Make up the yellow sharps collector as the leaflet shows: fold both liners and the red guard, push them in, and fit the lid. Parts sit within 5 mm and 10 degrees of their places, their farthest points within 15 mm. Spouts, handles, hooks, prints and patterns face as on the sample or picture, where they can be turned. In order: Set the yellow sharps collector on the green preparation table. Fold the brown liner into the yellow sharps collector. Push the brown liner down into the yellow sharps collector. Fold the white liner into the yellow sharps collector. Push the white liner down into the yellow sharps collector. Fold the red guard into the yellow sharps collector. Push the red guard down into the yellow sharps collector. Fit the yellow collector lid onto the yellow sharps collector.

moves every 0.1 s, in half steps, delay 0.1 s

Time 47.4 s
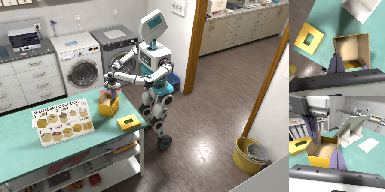C538 R413800641472549417405500532002e430796766 L435803620500600498405501533002e509747609

L500500502500500502540
R500500498500500500500 L500500502500500502540
L500500500500500500540
R500500500 L500500498500500500535
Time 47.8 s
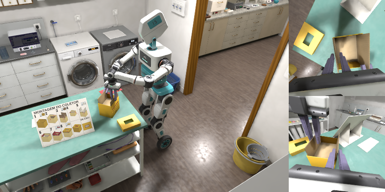C538 R413800641472549418405500533025e430797766 L435803620499600499406500533034e509747609

hold
hold
hold
hold
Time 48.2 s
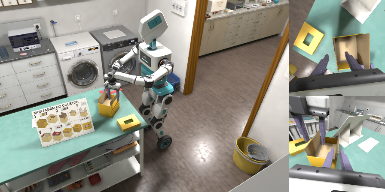C538 R413800641471549418405500533026e431797766 L435803620499600499406500533069e509747609

R500498502
R505484515
R510466533
R513448549 L496504503
R510442553 L491512504
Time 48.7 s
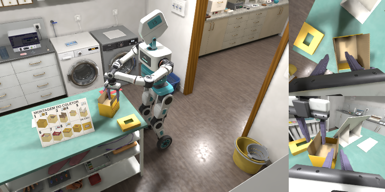C538 R415795646471549418405500533026e429795770 L435803620499600499406500533069e509747609

R496460535 L483538505502500498500
R480484514 L479564506
R480498502 L485578505502500500500
R490500500 L494578501
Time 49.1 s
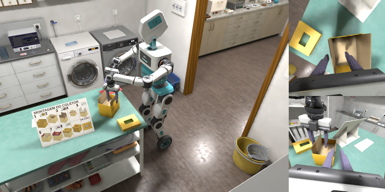C538 R413788652471549418406500533026e427792773 L432814621501600500406501533069e505753612

L500576500
R496500501 L500574500
L500570500
L500558500
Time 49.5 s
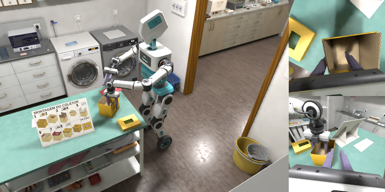C538 R412788653471549418406500533026e427792773 L431830621500600500406500533069e506760612

R500500500 L500540500
L500524500
L500512500
hold
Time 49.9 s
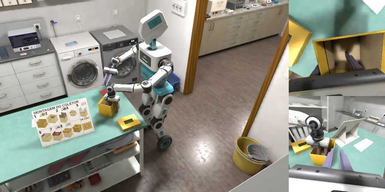C538 R412788653471549418406500533026e427792773 L431837621500600500406500533068e506763613

hold
hold
L500480500
L500456500
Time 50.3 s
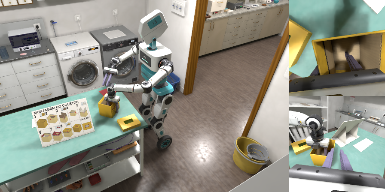C538 R412788653471549418406500533026e427792773 L431838621500600500406500533069e506763613

L500432500
L500420500
L500416500
L500416500
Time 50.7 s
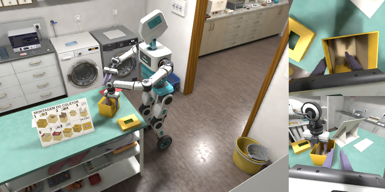C538 R412788653471549418406500533026e427792773 L431825621500600500406500533069e506757612

L500416500
L500418500
L500432500
L500448500
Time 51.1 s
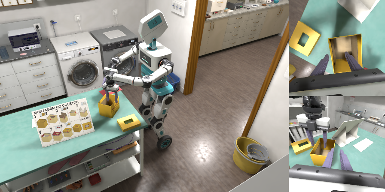C538 R412788653471549418406500533026e427792773 L431805621500600500406500533069e505747612

L500472500
L500492502
hold
hold
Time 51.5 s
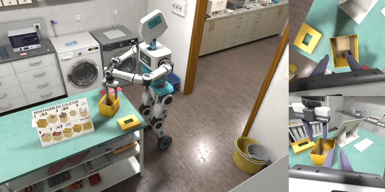C538 R412788653471549418406500533026e426792773 L431799621500600500406500533069e505745612

B500500499
B501500493
B503500482
B506500469
R496500501 L496500501 B509500457
